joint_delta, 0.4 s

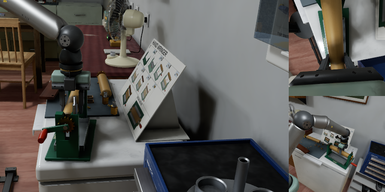R joints 42 28 14 91 -7 62 -108, 501 -289 122, 0 0 -100, 99 -15 1, 43. Torso joints 459. Base. Camera 489 -1316 563, 21 91 -36, 98 -21 6

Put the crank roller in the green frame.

R498527495528494446505490 B500500500
